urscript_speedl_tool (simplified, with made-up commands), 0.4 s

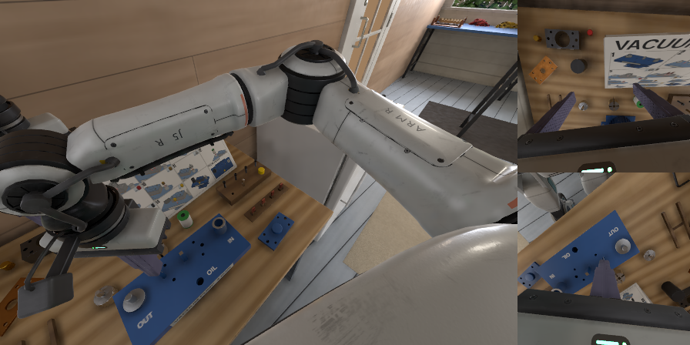R -199 379 118, -1 100 0, -100 -1 -5, 0. L -399 332 252, 0 100 0, 55 0 84, 128. Base. Camera 1311, 0 72 70, 100 0 0

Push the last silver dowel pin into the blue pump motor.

right: speedl(in_tool([-0.002, 0.000, 0.015, 0.01, 0.00, 0.00]), a=5)
right: rq_move(255)
left: speedl(in_tool([0.000, 0.000, 0.000, 0.00, 0.00, 0.00]), a=5)
left: rq_move(0)
set_base([0.000, 0.000, 0.000])
